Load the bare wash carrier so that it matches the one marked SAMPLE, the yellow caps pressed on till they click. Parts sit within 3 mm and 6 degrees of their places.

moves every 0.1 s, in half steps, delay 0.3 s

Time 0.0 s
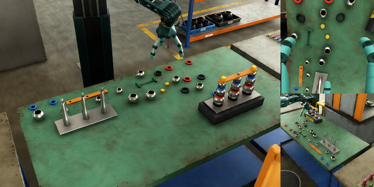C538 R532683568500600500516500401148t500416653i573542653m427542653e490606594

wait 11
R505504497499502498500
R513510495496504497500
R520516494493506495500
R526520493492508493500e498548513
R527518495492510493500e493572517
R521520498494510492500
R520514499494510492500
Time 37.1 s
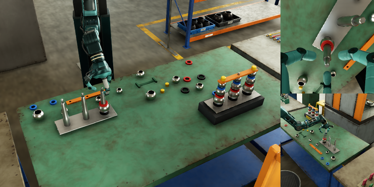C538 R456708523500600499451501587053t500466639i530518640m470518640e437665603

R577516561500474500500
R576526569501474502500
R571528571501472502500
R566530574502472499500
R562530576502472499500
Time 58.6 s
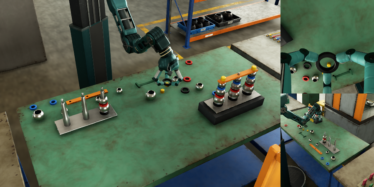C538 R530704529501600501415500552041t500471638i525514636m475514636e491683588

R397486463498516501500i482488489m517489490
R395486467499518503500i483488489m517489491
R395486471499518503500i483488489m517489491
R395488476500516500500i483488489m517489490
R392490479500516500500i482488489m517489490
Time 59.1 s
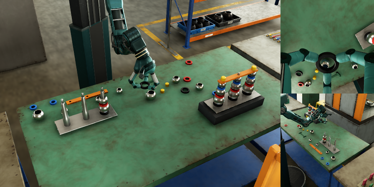C538 R503700517500600501424500565041t500471637i525514636m475514636e478681581

R391490485499516503500i483488489m517489490
R389492490499516503500i483488489m517489490
R391496494498516501500i483488489m517489490
R391498498500516500500i483488489m517489490
R391502503500516500500i483488489m517489490
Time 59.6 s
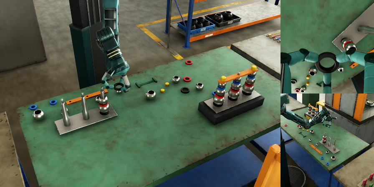C538 R474697511500600501435499576041t500471637i525514636m475514636e464679577

R391508507498516501500i483488489m517489490
R398516512498514501500i483488489m517489490
R421526512501512502500t500514492i483488489m517489490
R450532508501508502500i483488489m517489490
R478522505i483488489m517489490
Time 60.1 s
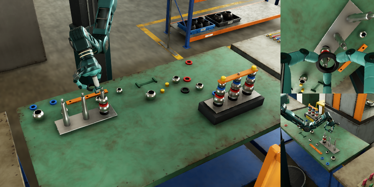C538 R444698511500600500447500585041t500471637i525514636m475514636e448678578

Ri483488489m517489490
Ri483488489m517489490
Ri483488489m517489490
R500504500i483488489m517488490
R501520502i483488489m517488490
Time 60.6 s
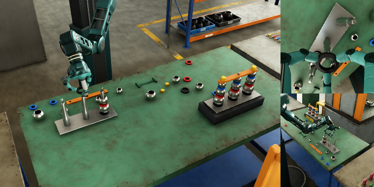C538 R434703512500600500451500587041t500471637i525514636m475514636e442680581

R501540502i483488489m517488490
R501552502i483488489m517488490
R500554500498500501500i483488489m517488490
R500556500i483487489m517488490
R500554500i483487489m517488490
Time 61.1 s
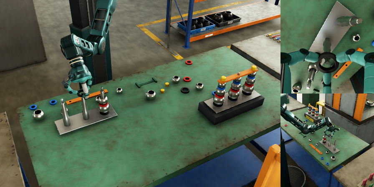C538 R434709512500600500451500587041t500471637i525514636m475514636e443682582

R500552500i483487489m517488490
R500546500t500511494i487490492m513491493
R501536502t500504498i495496498m505497498
R500524500t500499500i500500501m500500501
R500514500t500499500i501501500m499500500
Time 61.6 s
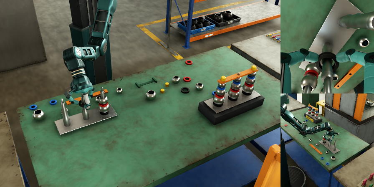C538 R434723512499600500451500587041t500471637i525514636m475514636e444687587

R500506500t500498499i501501499m499501499
Rt500498500i501501499m499501499
Rt500496503i504502504m496503504
Ri504503505m495503505
Rm497502504
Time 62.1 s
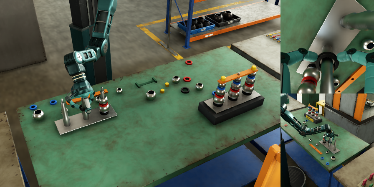C538 R434728512499600499451500587046t500469637i527516637m473516637e445688589

R501496502
R501472502
R500444500
R499418498t500499501
R500404500t500498503i502501503m498501503
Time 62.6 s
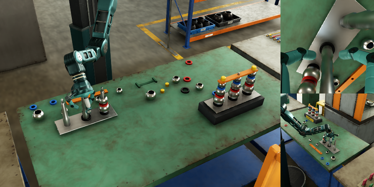C538 R434727512499600500451500587055t500465640i531518641m469518642e445688589

R503406501t500496506i503502506m496502506
R510416502502498499500m497502505
R535434502502492499500
R562456506502484499500
R585480512500480500500
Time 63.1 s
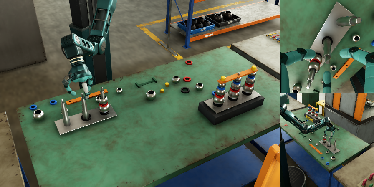C538 R435705512499600499451500587062t500462645i534520646m466520646e443682583

R599496516500476500500t500499500
R601510522502474499500
R599516525502474499500
R596522529500476500500
R594526532500476500500
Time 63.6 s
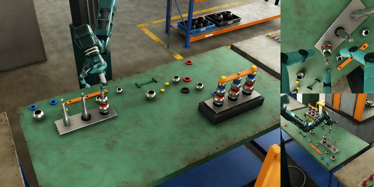C538 R455697516499600499437500577063t500460647i535520647m465520647e451681580

R592530538500474500500
R589532541502474499500
R586534548502474499500
R582534550500474500500
R580538553500474500500
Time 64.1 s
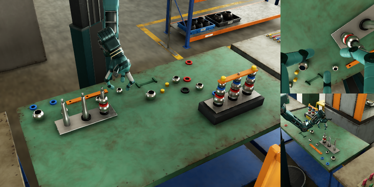C538 R480704525499600499420500560063t500460647i535520647m465520647e463688586

R576542555501476497500
R572546560501476497500
R565550561502476499500
R558556560502476499500
R549562556501480497500
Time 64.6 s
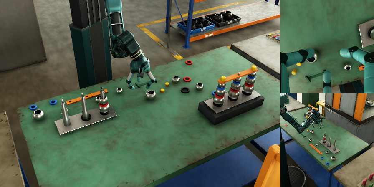C538 R502715539499600499408500539063t500460647i535520647m465520647e473696597

R532558540501486497500
R516548523500492500500
R506528508
hold
hold
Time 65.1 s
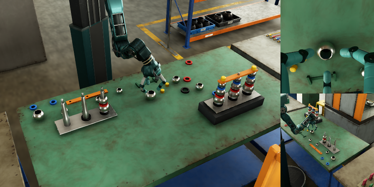C538 R514730553500600500403500522063t500460647i535520647m465520647e475703610

hold
R500520500
R500540500
R500548500
R500546500
R500536500
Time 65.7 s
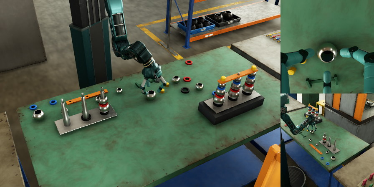C538 R515734554500600500402500522063t500460647i535520647m465520647e475704613

R500524500t500502498i498499496m502499496
R500514500t500506493i493496489m507496489
R500508500t500512490i490494490m510494490
Ri491495494m510494494
Rt500505498i501500500m500500501
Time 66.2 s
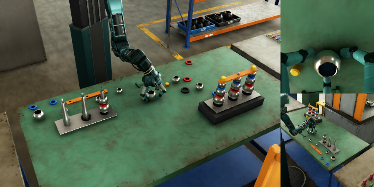C538 R515744554500600500402500522062t500461646i534520647m466520646e473705616

Rt500501504i495497499m505497499
Rt500503503i490494495m510494495
Rt500507500i486492493m514492492
Rm513493493
R500496500t500508498i488493495
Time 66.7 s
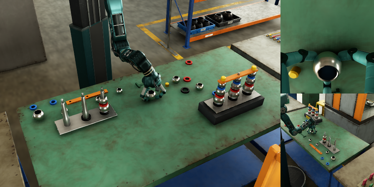C538 R515745554500600500402500522050t500467641i529517639m471517639e473705616

R500480500m512493495
R499460498t500508497
R495434494499502498500t500507497i489494495m510494496
R488414490500504500500t500506497i490494496m509495496
R476404479501508502500i491495496
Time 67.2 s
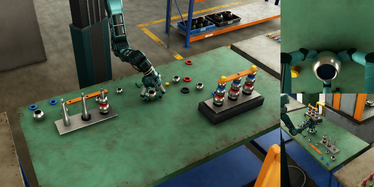C538 R515744554500600500402500522047t500468644i528516639m473516638e473705616

R462406470501514502500t500505497m508495496
R447414458501520502500
R436422450499522503500m508495497
R428434445499524503500t500508497i489494495m511494495
R423444443501526502500t500509497
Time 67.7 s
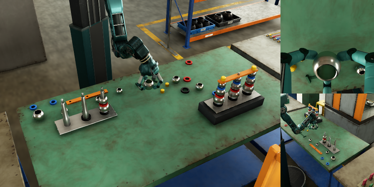C538 R510723549500600499404500528047t500468644i528516639m473516639e475701607

R416452442500526500500i489493495
R412458444500526500500t500509496
R409464446500526500500
R406468450498526501500
R404472453498524501500
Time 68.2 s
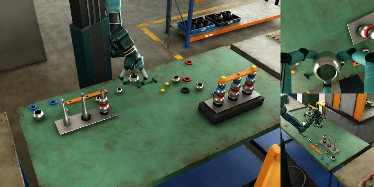C538 R490706534499600500413499549047t500468644i528516639m473516639e469692591

R401476457500524500500
R397482463499524498500t500507496i490494496m509495496
R395486467497524499500t500507497i491494497
R393492472498524501500m509495497
R398498477500522500500t500509496i489493495m510494496
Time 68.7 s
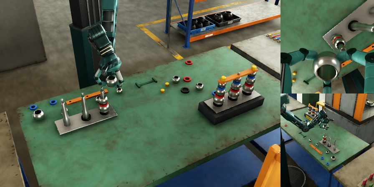C538 R465699520499600501427499568047t500468644i528516639m473516639e457684582

R418512486500518500500m511494495
R444518493498512501500
R474514498498506501500
R494502501
hold
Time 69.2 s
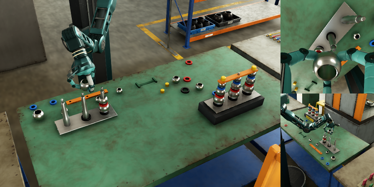C538 R438698513501600501443500582047t500468643i528516640m472516639e443678579

hold
hold
hold
R501520502
R501542502
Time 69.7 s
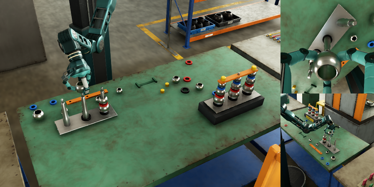C538 R434700512500600500445500583047t500468643i528516640m472516639e441678580

R499556503
R500556500
R500558500
R501556502
R501554502m511495496
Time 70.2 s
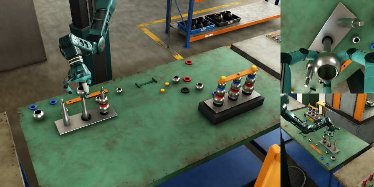C538 R434708512500600500445500583047t500468643i528516640m472516639e442682582

R501552502t500508496i491495496m508496497
R500540500t500503499i497498499m503499499
R498526501t500499501i500500501m500500501
R500510500i501501502m499500502
R501502502t500498503i501501503m499501503
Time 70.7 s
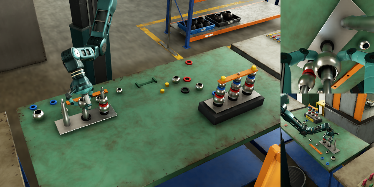C538 R434724512500600500445500583047t500468643i528516640m472516639e444687587

Ri501501504m499501504
Rt500494504i504502505m496502505
R500500500t500495502i504502504m496502504
Rt500496500i503502502m497502502
R500494500m498501501
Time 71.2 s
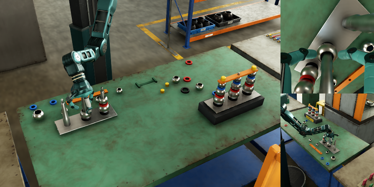C538 R434728512500600500445500583053t500465647i530517643m470517643e444687588

R500468500t500499499
R500438500
R500414500
R501400502t500502497i498499496m502499496
R503402501t500504495i499500500m501500500
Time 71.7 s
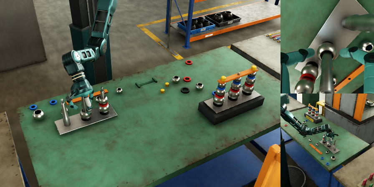C538 R434725512500600500445500583062t500460648i534520647m466520647e444687587

R511416499500496500500t500505498i495497499m505497499
R537440494503486501500t500500499i499499497m501499497
R568464492504474503500t500501499i500500499m500500499
R589486490504468503500t500503499i495497498m505497498
R599500491502464504500t500499499i500500497m500500497
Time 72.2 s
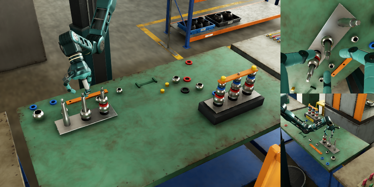C538 R435701512500600499444501583057t500464644i532519646m467519646e442679580

R602508497502462504500t500500501i498499499m502499499
R600512502504462503500t500505498i494497497m506497497
R599516505503462501500t500500499i501500500m500500499
R599520509501462502500t500503498i497498498m503498498
R600522514501462502500t500497499i505503500m495503500
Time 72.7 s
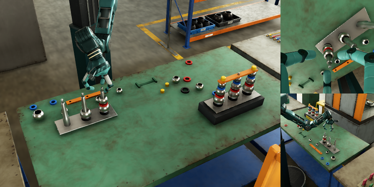C538 R458697511497600501422497563052t500464643i529517642m471517642e453676575

R600524518500462500500
R600524523500464500500t500497500
R599526525502464499500
R599526530502462499500
R596528533500462500500
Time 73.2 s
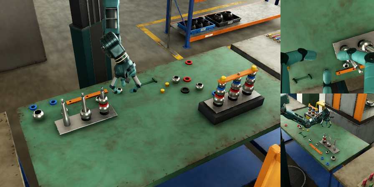C538 R485703514494600501405494531051t500466641i529517641m471517641e467677576

R595528539500462500500
R593530544501462497500
R591530550501462497500
R590530552501464497500
R589532558501464497500
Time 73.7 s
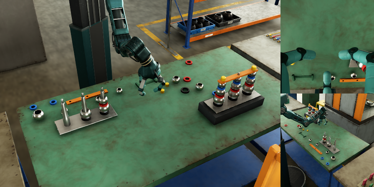C538 R512710523494600499400493496055t500464641i531518641m469518641e481679580

R584532562501462497500
R582532566501462497500
R579532569503464496500
R575534574503464496500
R569536577503464496500
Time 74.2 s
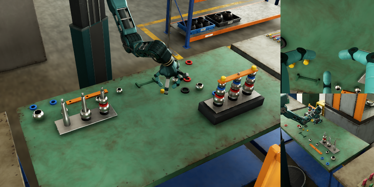C538 R536719538496600498408495462055t500464641i531518641m469518641e492682587

R566536579503464496500
R561534579503466496500
R547530568503472496500
R530524550501480497500
R516514526
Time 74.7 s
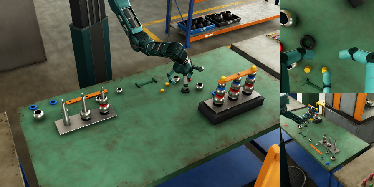C538 R555728559499600499426498433055t500464641i531518641m469518641e501684596

R505504506502498499500
hold
hold
R498520501
R498540501
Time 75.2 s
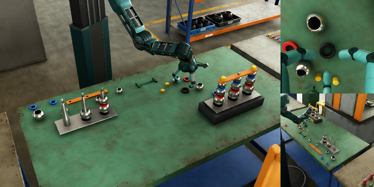C538 R563734570500600500437500422055t500464641i531518641m469518641e505686602

R498548501
R500546500
R500538500
R500526500t500503497i498499496m503498496
R500518500t500510495i493496495m507496495
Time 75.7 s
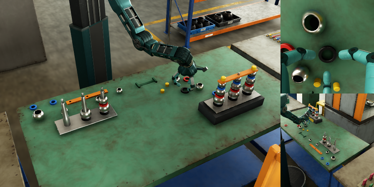C538 R563740570500600501437500422055t500464641i531518641m469518641e504686602

R500514500t500512496i490494496m510494496
R500508500i490494499m509495499
Rt500497501i497499498m505497498
Rt500504497i489494492m513492491
R500506500t500512493i482490486m520488485
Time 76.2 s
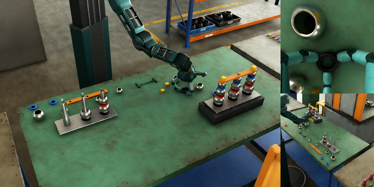C538 R563747570500600501437501422042t500472637i526515637m474515637e504686602

Rt500514493i480489486m521488485
Rm520488487
R499498498
R499484498
R499464498
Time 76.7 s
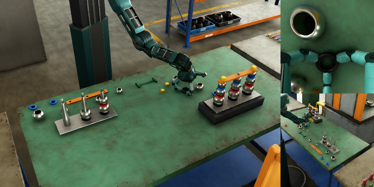C538 R563748570500600501437501422040t500472636i525515636m476514636e504686602

R494442492498502501500
R486426482498508501500
R473420465499516503500
R461420451497522504500
R451428440497526504500
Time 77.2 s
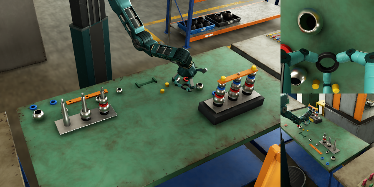C538 R562738568500600499436500423040t500472637i525515636m476514636e504687602

R443438433497530504500
R437446431498532505500
R434452430497534504500
R430456430499536503500
R426462431499536503500i482488488
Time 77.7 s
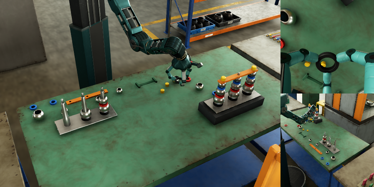C538 R549719553497600498420496440040t500472637i525515636m476514636e500684594

R422466432499536503500
R419470436499536503500
R418470439498536501500
R418474441498538501500
R414476443498538501500i482488488m520488487
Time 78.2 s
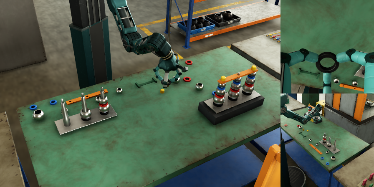C538 R530708534494600499405494470040t500472637i525515636m476514636e491679584

R411478447500536500500i482488488m520488487
R409480450500536500500i482488488m520488487
R406480454500538500500i482488488m520488487
R404482458499536498500i482488488m519488487
R400482460497536499500i482488488m519488487
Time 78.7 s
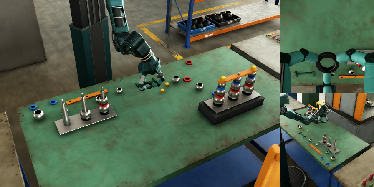C538 R506702519494600501400494504040t500472637i525515636m476514636e480675576

R399484462497536499500i482488488m519488487
R397488468499536498500i482488488m519487487
R398490472499536498500i482488488m519487487
R395490476498536501500t500513493i482488488m519487487
R395492480498536501500i482488488m519487487
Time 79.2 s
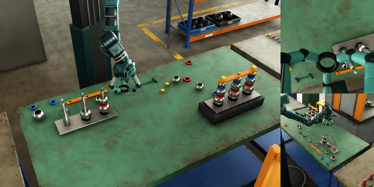C538 R480697507496600502408496538040t500472637i525515636m476514636e466671571

R394494483499534498500i482488488m519487487
R392496488499534498500i482487488m519487487
R393498493497534499500i482487488m519487487
R393502497497534499500i482487488m519487487
R393506502497532499500i483487488m519487487
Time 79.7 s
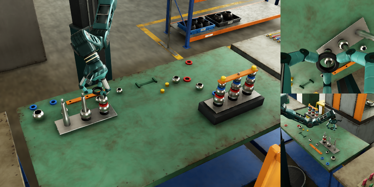C538 R451695501498600502425497566040t500472636i525515636m476514636e451667569

R395514505497532499500i483487488m519487487
R400522507498530501500i483487488m519487487
R425530507498522501500i483487488m519487487
R454534506498512501500i483487488m519487487
R479524504498506501500i483487488m519487487
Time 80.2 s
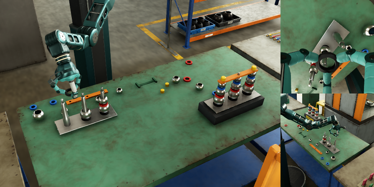C538 R422697500501600501449500586040t500472636i525515636m476514636e436664572

Ri483487488m519487487
Ri483487488m519487487
Ri483487488m519487487
R502502499i483487488m519487487
R502520499i483487488m519487487
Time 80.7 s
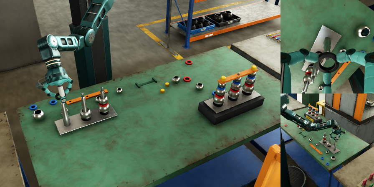C538 R413703501500600500457500590040t500472636i525515636m476514636e431666575

R503540501i483487488m519487487
R501550502i483487488m519487487
R500554500i483487489m519487487
R500556500i483487489m519487487
R500554500i483487489m519487487
